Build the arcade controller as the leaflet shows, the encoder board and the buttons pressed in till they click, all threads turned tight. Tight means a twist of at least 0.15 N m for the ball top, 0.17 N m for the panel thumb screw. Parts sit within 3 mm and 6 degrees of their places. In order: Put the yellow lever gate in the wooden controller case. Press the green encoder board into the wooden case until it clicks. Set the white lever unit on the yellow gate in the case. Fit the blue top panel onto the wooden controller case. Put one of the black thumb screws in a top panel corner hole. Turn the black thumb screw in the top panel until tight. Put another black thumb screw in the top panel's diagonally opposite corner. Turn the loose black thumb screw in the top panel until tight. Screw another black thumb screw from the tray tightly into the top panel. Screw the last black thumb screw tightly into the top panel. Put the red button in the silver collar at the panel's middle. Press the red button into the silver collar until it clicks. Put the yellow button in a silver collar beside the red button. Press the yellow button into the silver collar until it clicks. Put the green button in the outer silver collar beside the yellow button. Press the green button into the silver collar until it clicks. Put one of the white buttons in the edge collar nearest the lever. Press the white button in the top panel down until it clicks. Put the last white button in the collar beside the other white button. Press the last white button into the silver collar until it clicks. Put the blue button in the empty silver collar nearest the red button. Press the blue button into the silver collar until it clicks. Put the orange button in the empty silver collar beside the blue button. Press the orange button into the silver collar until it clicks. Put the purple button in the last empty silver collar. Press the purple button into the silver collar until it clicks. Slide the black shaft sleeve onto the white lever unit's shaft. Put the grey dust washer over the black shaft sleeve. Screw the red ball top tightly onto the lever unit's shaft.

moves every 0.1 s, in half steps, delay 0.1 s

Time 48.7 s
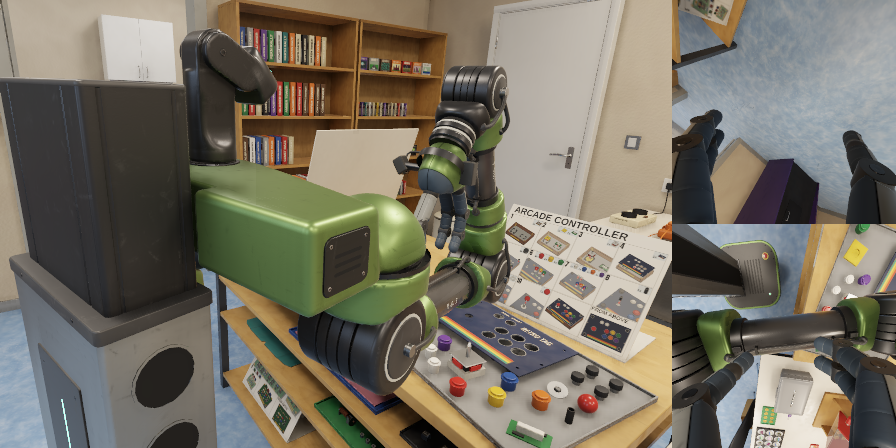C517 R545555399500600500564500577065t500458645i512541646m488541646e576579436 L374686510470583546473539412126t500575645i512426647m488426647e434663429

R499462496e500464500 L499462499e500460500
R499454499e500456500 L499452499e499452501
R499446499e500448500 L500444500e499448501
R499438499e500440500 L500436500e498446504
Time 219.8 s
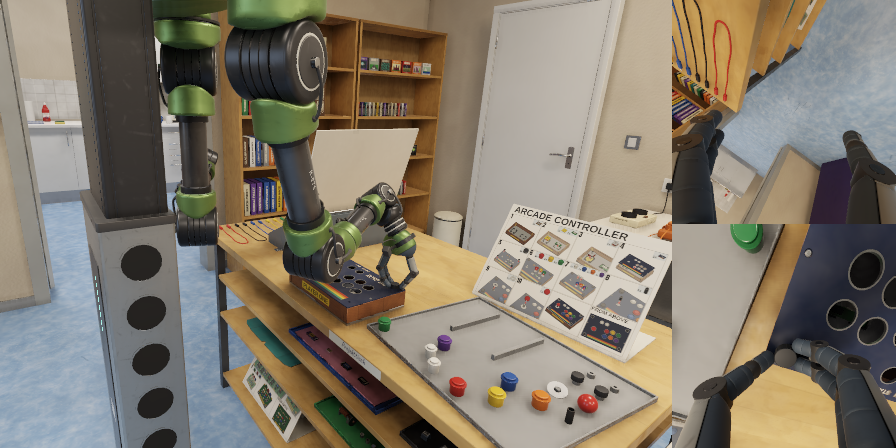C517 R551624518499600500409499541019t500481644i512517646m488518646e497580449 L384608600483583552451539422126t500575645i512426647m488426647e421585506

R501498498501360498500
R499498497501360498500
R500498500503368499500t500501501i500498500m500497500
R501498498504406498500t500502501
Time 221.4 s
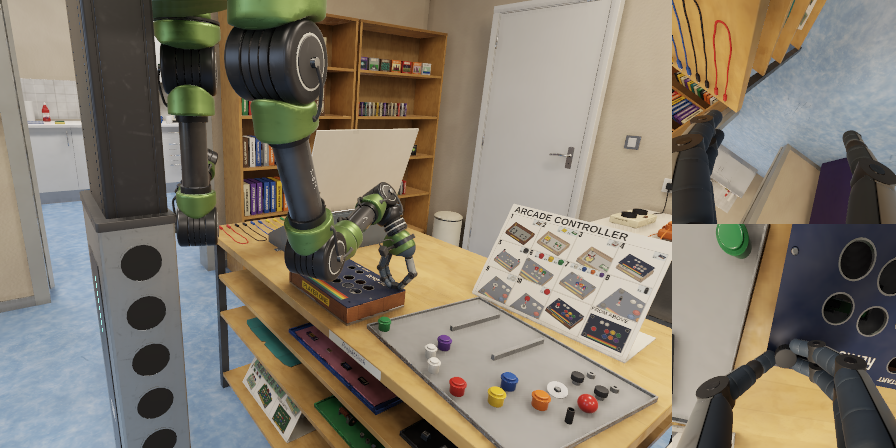C517 R551624518500600501423500564014t500484644i512515646m488515646e499579452 L384608600483583552451539422126t500575645i512426647m488426647e421585506

R501498498499418502500t500497500i500503500m500503500
R500498500499380502500
R501498498500366500500
R501498498501362498500i500502500m500502500
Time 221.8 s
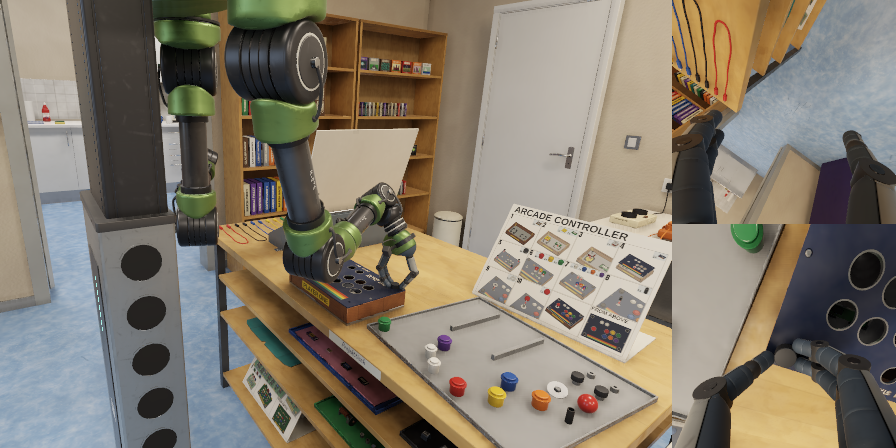C517 R551624518499600500408499540020t500480644i512518646m488518646e497580449 L384608600483583552451539422126t500575645i512426647m488426647e421585506

R501498498501360498500t500499500i500502500
R498498499503360499500t500498501i500502500m500502500
R500498500503368499500t500502501i500497500m500497500
R501498498504406498500
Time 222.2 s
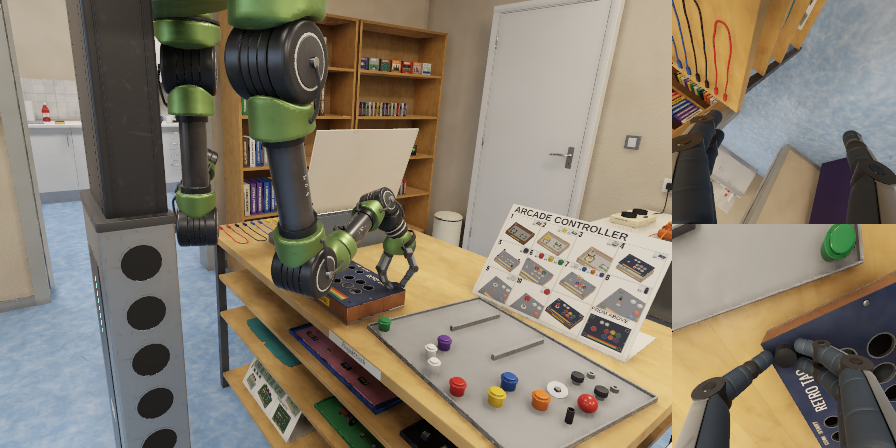C517 R551624518499600498407498464023t500479645i512520646m488520646e494583439 L384608600483583552451539422126t500575645i512426647m488426647e421585506

R503498499504458498500t500504500m500496500
R499500497503526499500m500499500
R499500497502582501500t500509497i500494498m500494498
R499500497500618500500t500511495i500492497m500491497
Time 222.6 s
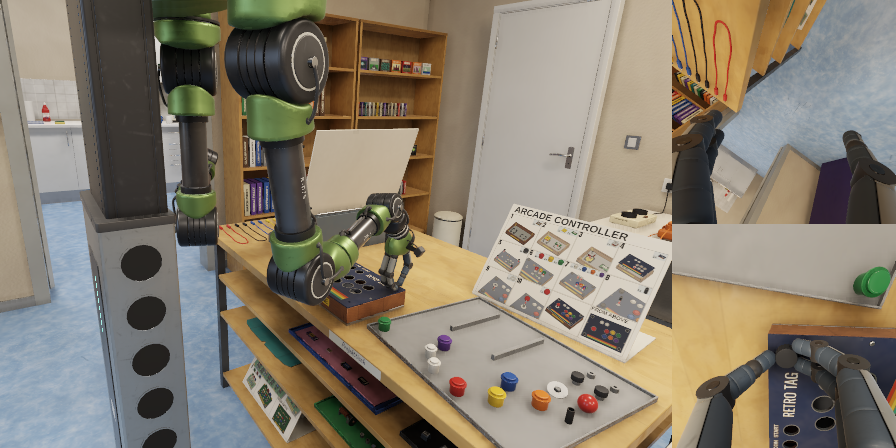C517 R551624518500600500424500435018t500482645i512517646m488518646e493584435 L384608600483583552451539422126t500575645i512426647m488426647e421585506

R499498497500634500500t500510496m500492497
R499498497499640497500t500510496i500493498
R499496497499642497500t500512495i500492497m500491497
R499496497499642497500t500513494i500490496m500489496
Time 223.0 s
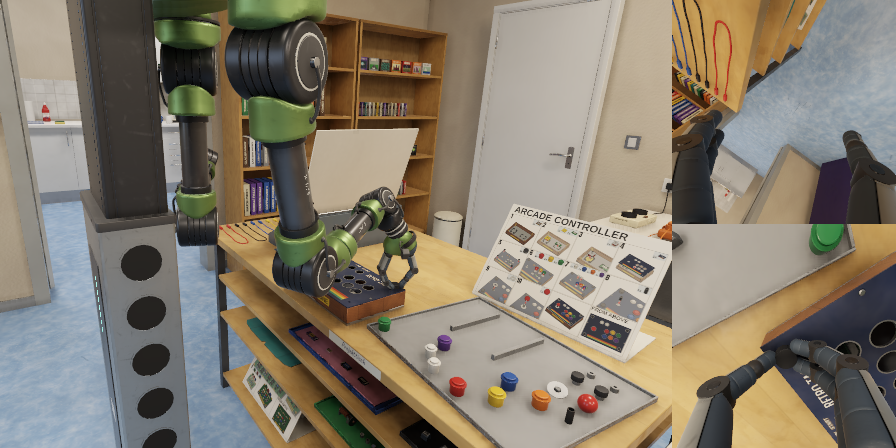C517 R552625518499600500400499497014t500484644i512515645m488516646e495582442 L384608600483583552451539422126t500575645i512426647m488426647e421585506

R499496497498634499500
R499496497498598499500t500514494i500489496m500488496
R501496498498556499500t500515494
hold
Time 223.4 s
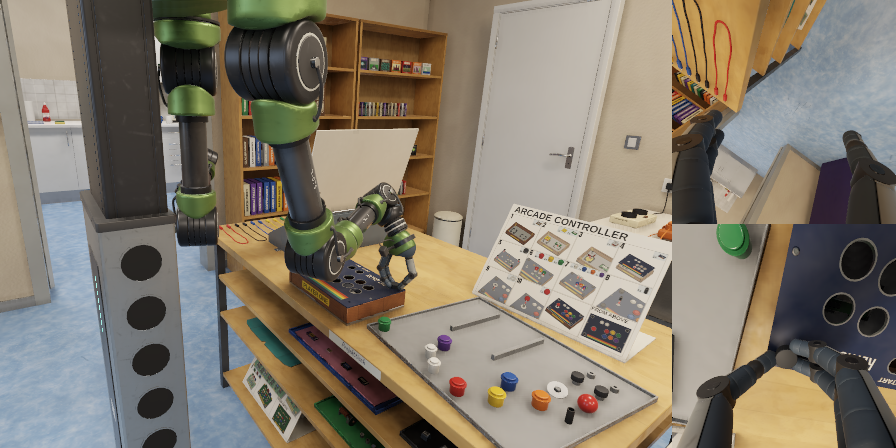C517 R551625518500600501419499559013t500485644i512515645m488516646e499579452 L384608600483583552451539422126t500575645i512426647m488426647e421585506

hold
hold
hold
R500496500500498500500t500507497i500494498m500494498
R500496500500490500500t500499500i500499500m500499500
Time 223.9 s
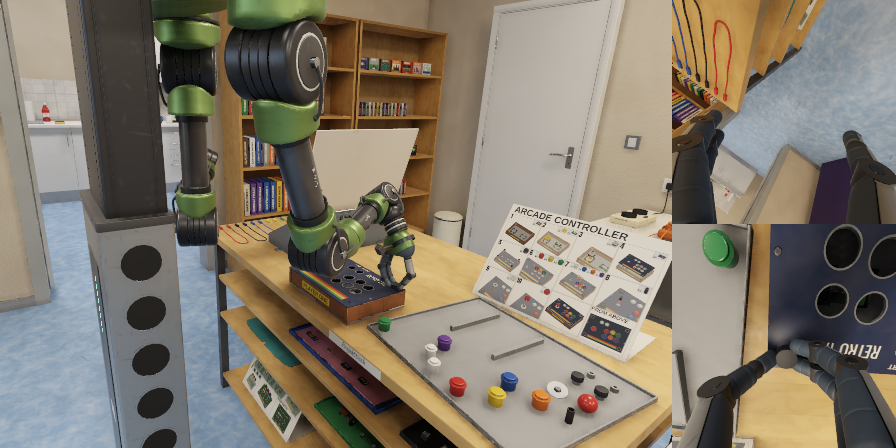C517 R551625518500600500430500571013t500485644i512515645m488516646e500578454 L384608600483583552451539422126t500575645i512426647m488426647e421585506

R502498501500454500500t500499500i500501500m500501500
R502498501500412500500t500498500i500503500m500503500
R502498501500380500500
R499498497500364500500
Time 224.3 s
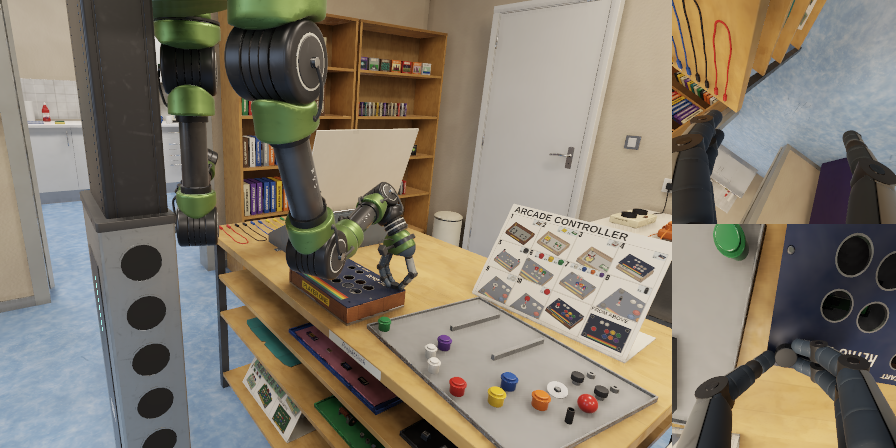C517 R552624518500600500417500556018t500482644i512517646m488517646e499579451 L384608600483583552451539422126t500575645i512426647m488426647e421585506

R499498497501362498500
R499498497501360498500
R501500498503360499500
R500498500503368499500t500501501i500498501m500497501
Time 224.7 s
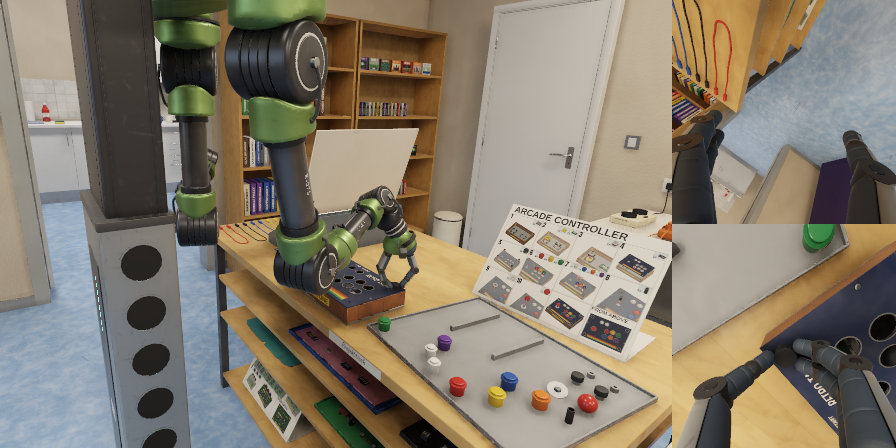C517 R551624518499600499401499483020t500481644i512518646m488519646e494583441 L384608600483583552451539422126t500575645i512426647m488426647e421585506

R501498498504406498500t500501500i500499500m500499500
R501498498504458498500t500509497i500494498m500493498
R499500497503526499500t500518492i500486495m500486494
R499500497500582500500t500517492i500486495m500485494
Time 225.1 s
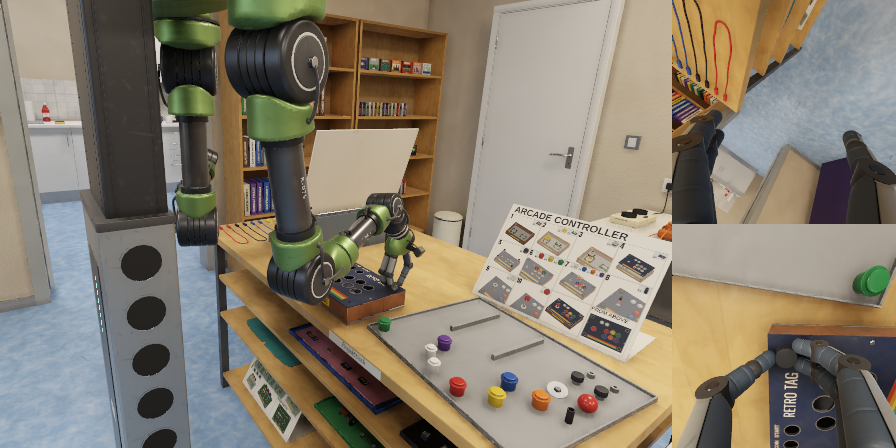C517 R551624518500600500427500432017t500483644i512517646m488517646e493584435 L384608600483583552451539422126t500575645i512426647m488426647e421585506

R499498497500620500500t500516493m500486495
R499498497500636500500t500515494i500489496
R499498497501640498500t500517493i500487496m500486495
R499498497499642497500t500518492i500487495
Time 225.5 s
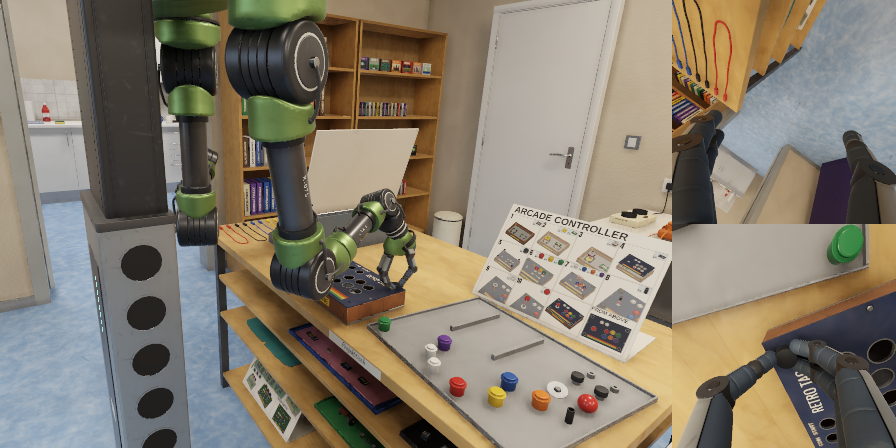C517 R552625518499600500403499478013t500485643i512515645m488516645e494583440 L384608600483583552451539422126t500575645i512426647m488426647e421585506

R499498497499642497500t500517492
R499498497498634499500t500513495i500490497m500489497
R499496497498596499500t500504499i500497499m500496499
R501496498498544499500t500499500i500501500m500501500
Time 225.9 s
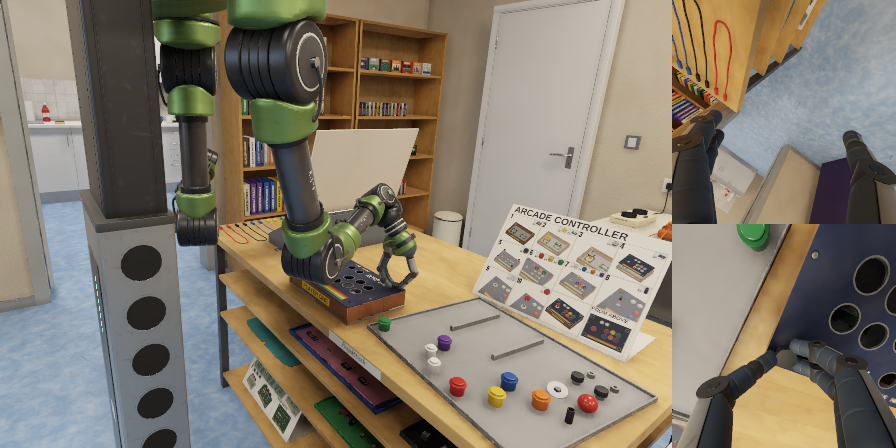C517 R551625518500600501415499552013t500485643i512515645m488516646e498579450 L384608600483583552451539422126t500575645i512426647m488426647e421585506

R500498500498476499500t500498500i500502500m500502500
R502498501500420500500t500498500i500502500m500502500
R500498500500382500500
R501498498500366500500
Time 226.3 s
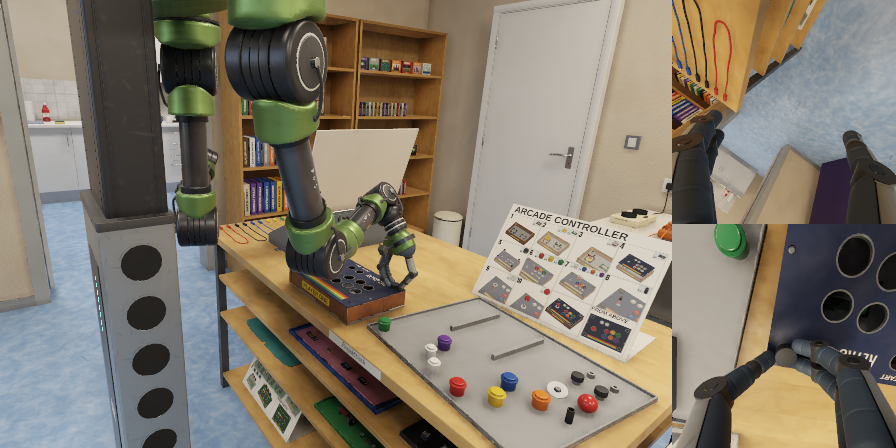C517 R551624518500600500417500556018t500482644i512517646m488518646e499579451 L384608600483583552451539422126t500575645i512426647m488426647e421585506

R499500497500362500500t500500499
R501498498501360498500
R501500498503360499500
R500498500504368498500t500500502i500498501m500497500
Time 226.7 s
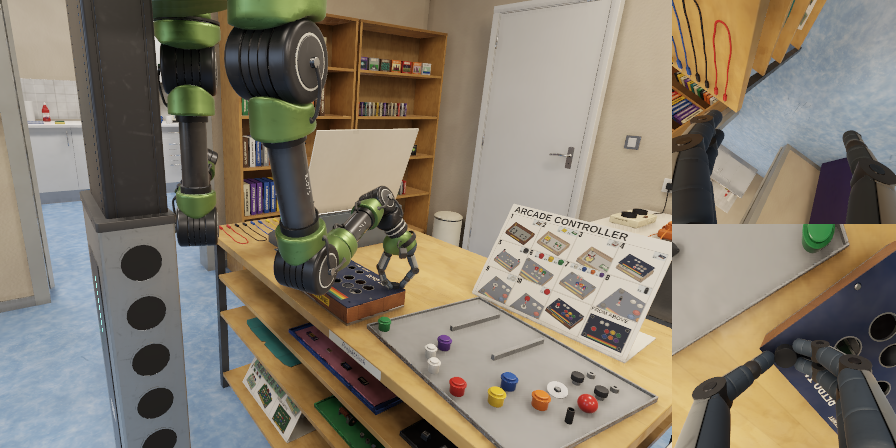C517 R551624518499600499401499484019t500482643i512518646m488519646e494583441 L384608600483583552451539422126t500575645i512426647m488426647e421585506

R501498498504406498500
R501498498504458498500t500501502
R499498497501526498500t500502499i500497499m500498499
R500500496500582500500t500511495i500490496m500491497
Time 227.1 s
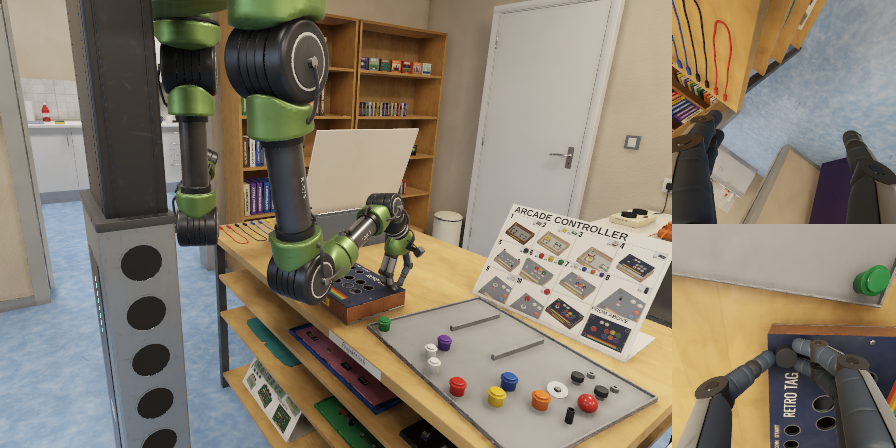C517 R551624519500600500427500432018t500482645i512517647m488517646e493584435 L384608600483583552451539422126t500575645i512426647m488426647e421585506

R502498497500618500500t500514493i500487495m500488495
R502498497500634500500t500509496i500493497m500491497
R501496498501640498500t500510496i500493497m500491497
R499496497499642497500t500511496i500491497m500489496
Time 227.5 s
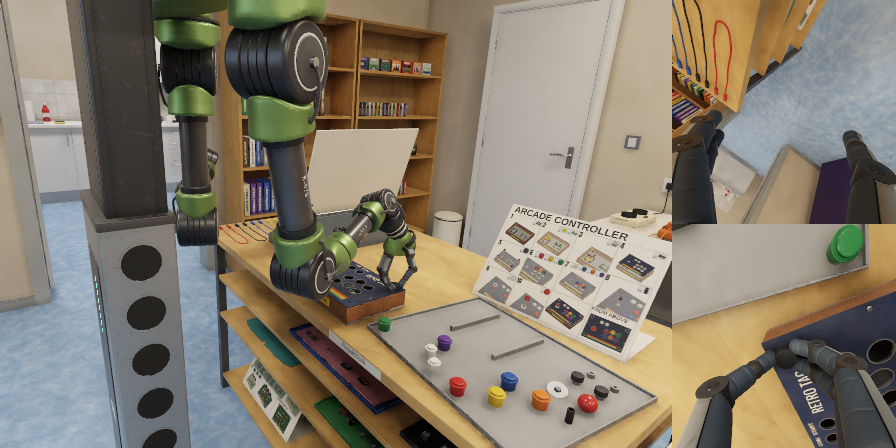C517 R551625518499600500403499478014t500484644i512514646m488516646e494583440 L384608600483583552451539422126t500575645i512426647m488426647e421585506

R499496497499642497500t500514494i500489496m500487495
R501496498498634499500t500510496i500491497m500490497
R501496498498594499500t500503499i500497499m500497499
R501496498498544499500t500499500i500501500m500501500
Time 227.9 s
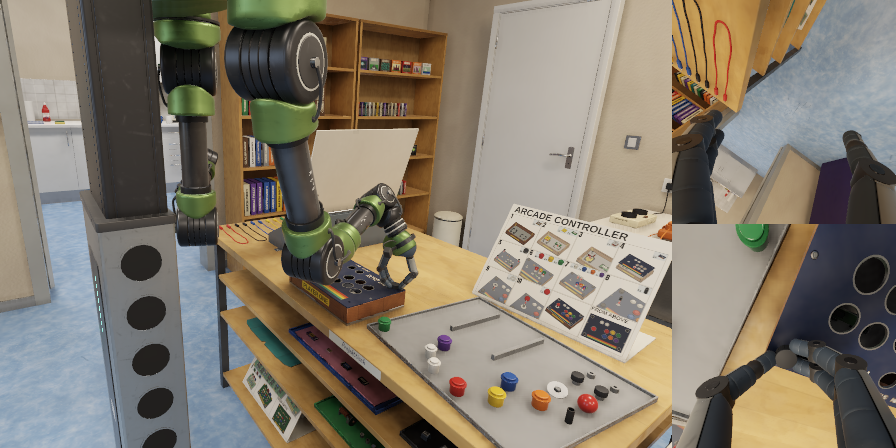C517 R551625518500600501415499553014t500484644i512514646m488515646e498579450 L384608600483583552451539422126t500575645i512426647m488426647e421585506

R503496499500474500500t500498500i500502500m500502500
R503498499500418500500t500498500i500502500m500502500
R502498501500380500500
R500498500500366500500
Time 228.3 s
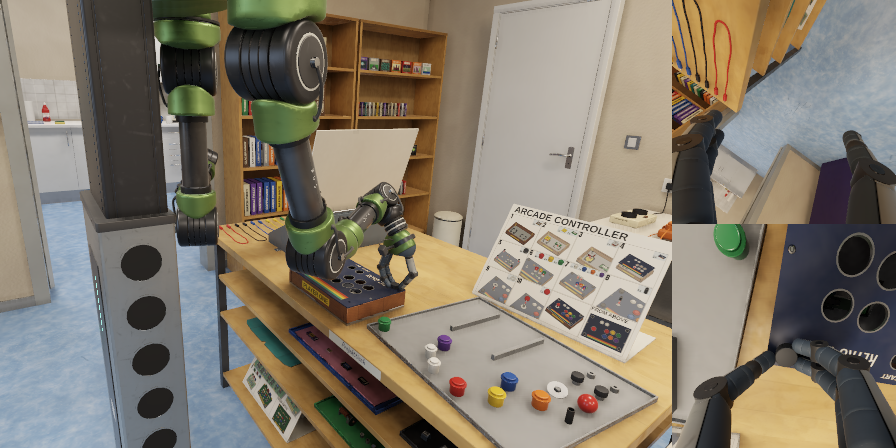C517 R552624518500600500417500556019t500482644i512518646m488518646e499579451 L384608600483583552451539422126t500575645i512426647m488426647e421585506

R499498497500360500500i500499499
R499498497501360498500t500501500
R499500497501360498500
R500498500503368499500t500500502i500498501m500497501
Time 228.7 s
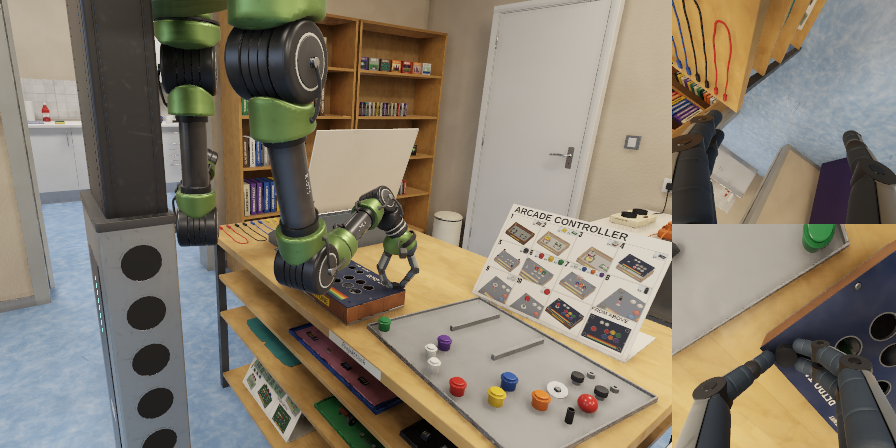C517 R552624518499600499401499484020t500481644i512518646m488519646e494583441 L384608600483583552451539422126t500575645i512426647m488426647e421585506

R500498500504406498500t500497501i500502501m500501500
R500498500504456498500t500506498i500495499m500494498
R499500497503526499500t500518492i500486495m500486494
R500500496502582501500t500523489i500481492m500481492
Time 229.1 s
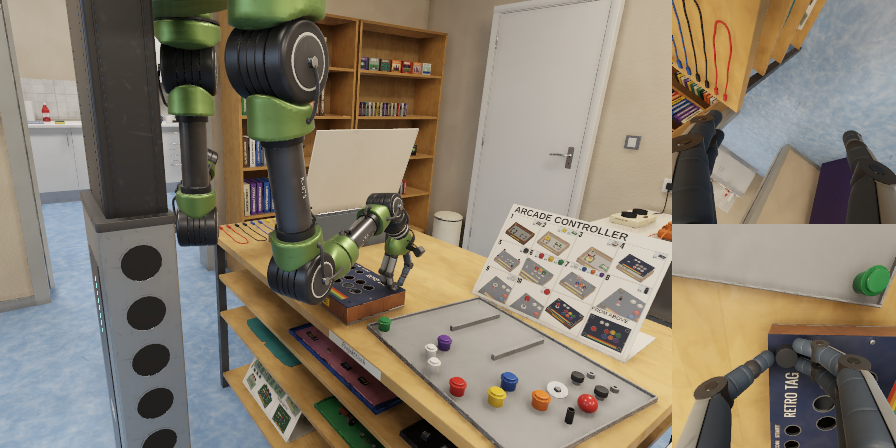C517 R552624519500600499427500432019t500482645i512518646m488518646e493584435 L384608600483583552451539422126t500575645i512426647m488426647e421585506

R502498497500618500500t500515494i500488495m500486495
R500498496500634500500t500512496i500491497m500489497
R499496497499640497500t500514495i500490497m500488496
R499498497499642497500t500516494i500488496m500486495
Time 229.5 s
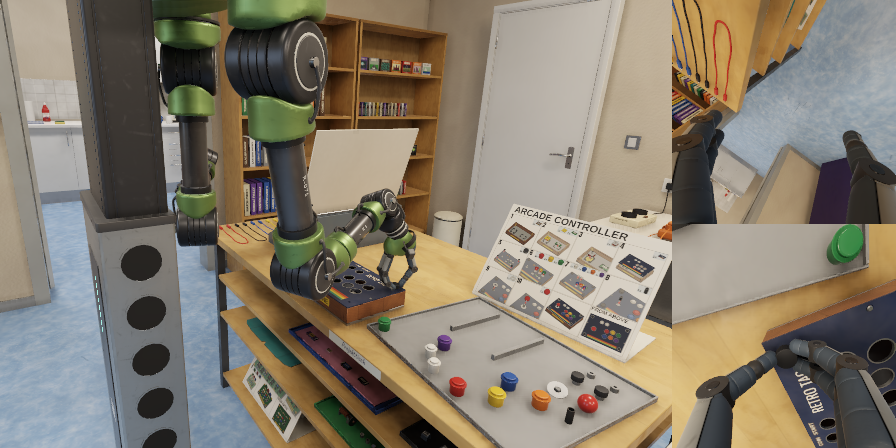C517 R552625518499600500403499478013t500485643i512515645m488516646e494583440 L384608600483583552451539422126t500575645i512426647m488426647e421585506

R499498497499642497500t500517493i500487495m500485494
R501498498498632499500t500513495i500490496m500489496
R501498498498594499500t500504499i500496499m500496499
R501498498498544499500t500499500i500501500m500501500
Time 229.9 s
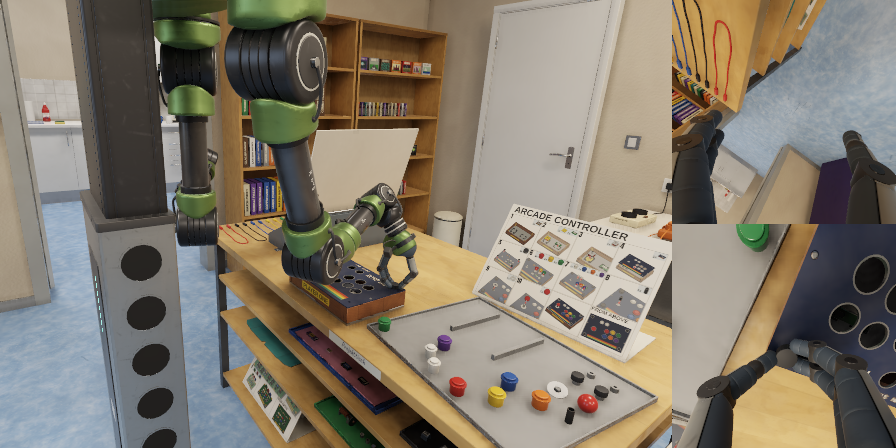C517 R551625518500600500415500553013t500485644i512515646m488516646e498579450 L384608600483583552451539422126t500575645i512426647m488426647e421585506

R503498499500474500500t500498500i500502500m500502500
R502498501502418501500t500497500i500502500m500502500
R502498501502380501500
R500500500500364500500
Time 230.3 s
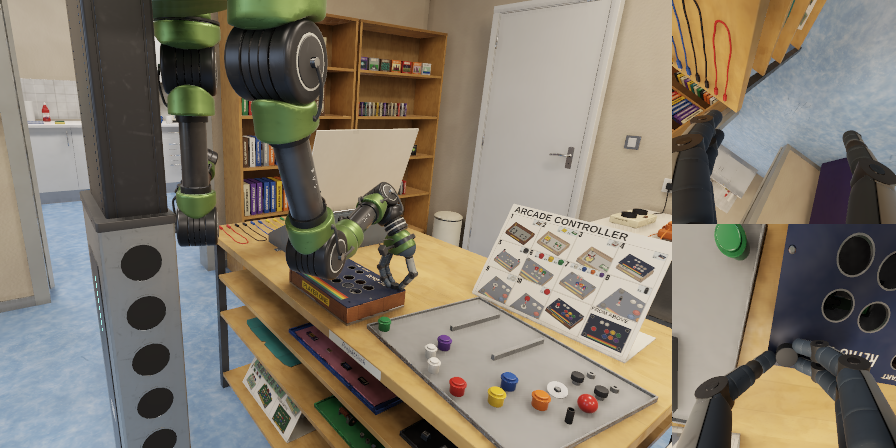C517 R552624518500600500417500556018t500482644i512518646m488518646e499579451 L384608600483583552451539422126t500575645i512426647m488426647e421585506

R499500497501360498500
R499498497501360498500i500500499
R499498497501360498500
R500498500503368499500t500501501i500497500m500497500
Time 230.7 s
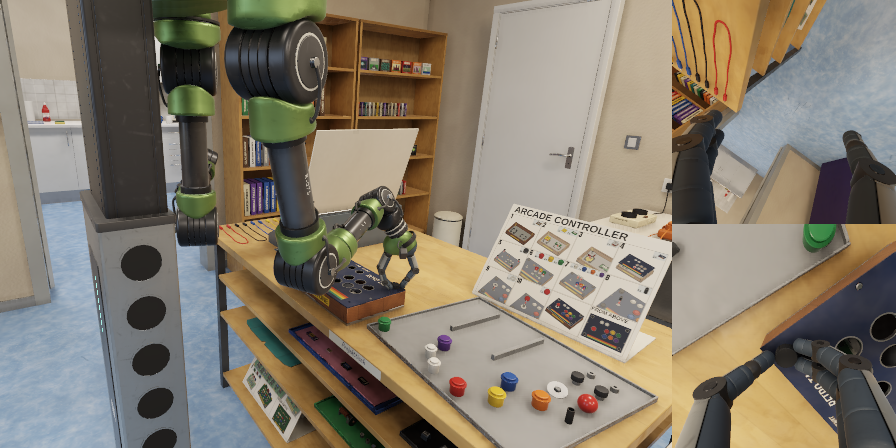C517 R552625518499600499401499484020t500481644i512518646m488519646e494583441 L384608600483583552451539422126t500575645i512426647m488426647e421585506

R502498501504406498500t500502501i500497501
R502498501504458498500t500500501i500500501m500500501
R501498498503526499500t500507497i500496498m500494498
R500500496502582501500t500515493i500488495m500487495
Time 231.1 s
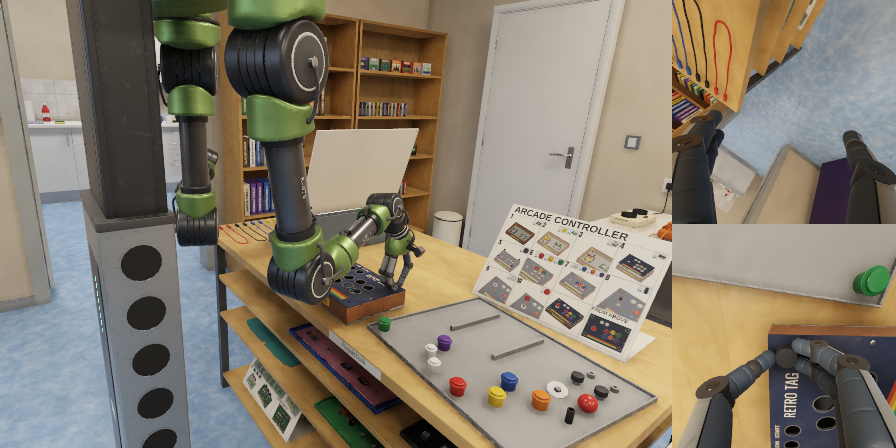C517 R552624519500600499427500432018t500482645i512517647m488518647e493584435 L384608600483583552451539422126t500575645i512426647m488426647e421585506

R500500496500618500500t500517492i500486495m500484494
R500498496501634498500t500512495i500491497m500488495
R499496497499640497500t500511496i500493498m500489496
R499496497499640497500t500512495i500491497m500488496
